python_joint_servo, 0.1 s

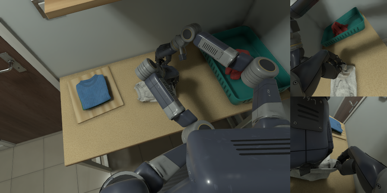R joints 21 83 -78 53 101 -66 -41, 630 -60 938, 0 0 -100, 38 92 0, 0, tips 17 47 121, 19 61 127, 4 51 124, -12 49 122, -28 51 110. L joints -61 74 74 83 -34 -98 -79, 507 -56 938, 0 0 -100, -37 93 0, 0, tips 17 -47 121, 28 -56 125, 4 -54 123, -13 -51 122, -28 -54 109. Torso joints 537. Base. Camera 86 115 1687, 46 -4 -88, -26 -96 -9
right.servo_j([0.372, 1.449, -1.364, 0.923, 1.755, -1.154, -0.721])
right.gripper.move(0.000)
right.move_thumb(0.017, 0.047, 0.121)
right.move_index(0.019, 0.061, 0.127)
right.move_middle(0.004, 0.051, 0.124)
right.move_ring(-0.012, 0.049, 0.122)
right.move_little(-0.028, 0.051, 0.110)
left.servo_j([-1.061, 1.296, 1.288, 1.447, -0.600, -1.710, -1.373])
left.gripper.move(0.000)
left.move_thumb(0.017, -0.047, 0.121)
left.move_index(0.028, -0.056, 0.125)
left.move_middle(0.004, -0.054, 0.123)
left.move_ring(-0.013, -0.051, 0.122)
left.move_little(-0.028, -0.054, 0.109)
torso.move(0.537)
base.move(0.000, 0.000, 0.000)

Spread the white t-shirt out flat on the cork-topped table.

right.servo_j([0.319, 1.437, -1.365, 0.904, 1.732, -1.129, -0.694])
right.move_thumb(0.019, 0.072, 0.107)
right.move_index(0.020, 0.035, 0.116)
right.move_middle(0.004, 0.045, 0.121)
left.servo_j([-1.021, 1.274, 1.294, 1.471, -0.580, -1.747, -1.422])
left.move_thumb(0.019, -0.071, 0.107)
left.move_index(0.020, -0.037, 0.117)
left.move_middle(0.004, -0.048, 0.120)
left.move_ring(-0.013, -0.050, 0.122)
left.move_little(-0.028, -0.053, 0.109)
